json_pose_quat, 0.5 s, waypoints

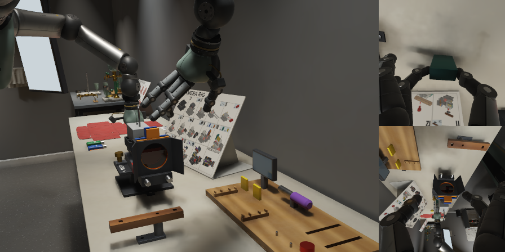R 457 -349 279, 0 47 -88, -100 0 1, 79, tips 0 -49 145, 23 101 131, 0 48 147, -23 102 129. L 540 249 50, 0 0 -100, 6 100 0, 42, tips 0 33 144, 23 -87 140, 0 -27 146, -23 -88 140. Base. Camera 72 -1022 406, 48 85 -21, 86 -50 -5
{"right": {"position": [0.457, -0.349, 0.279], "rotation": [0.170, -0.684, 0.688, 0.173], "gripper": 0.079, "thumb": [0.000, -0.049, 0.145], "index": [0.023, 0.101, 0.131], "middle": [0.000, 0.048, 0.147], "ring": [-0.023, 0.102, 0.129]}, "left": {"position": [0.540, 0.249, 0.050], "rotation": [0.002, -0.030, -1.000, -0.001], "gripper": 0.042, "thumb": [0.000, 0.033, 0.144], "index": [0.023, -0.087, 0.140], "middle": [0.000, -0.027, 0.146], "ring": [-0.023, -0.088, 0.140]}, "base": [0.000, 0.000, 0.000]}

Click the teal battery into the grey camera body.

{"right": {"position": [0.456, -0.349, 0.279], "gripper": 0.080, "thumb": [0.000, -0.050, 0.145], "index": [0.023, 0.103, 0.129], "ring": [-0.023, 0.102, 0.130]}, "left": {"position": [0.538, 0.245, 0.083], "rotation": [0.002, -0.060, -0.998, -0.001], "gripper": 0.028, "thumb": [0.000, -0.009, 0.124], "index": [0.023, -0.079, 0.145], "middle": [0.000, 0.032, 0.102], "ring": [-0.023, -0.080, 0.144]}}
